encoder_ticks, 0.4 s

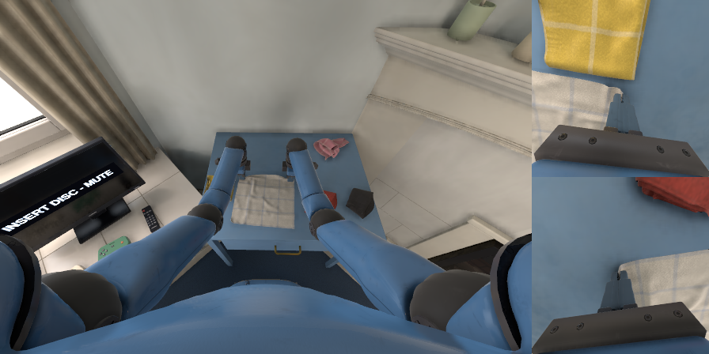R joints -11 31 62 0 -92 -76, 617 -118 204, 3 0 -100, -100 7 -3, 3. L joints -11 33 58 0 -90 -84, 627 114 204, 3 0 -100, 100 -8 3, 2. Torso joints 678. Base. Head 0 56. Camera 104 0 987, 55 0 -83, 0 -100 0
1928,2402,2758,2043,1001,1188,3,1926,2429,2712,2045,1020,1096,2,678,0,0,2048,2048,2688

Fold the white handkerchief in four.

1911,2308,2988,2023,934,1205,0,1921,2327,2956,2038,948,1100,0,679,0,0,2048,2048,2688
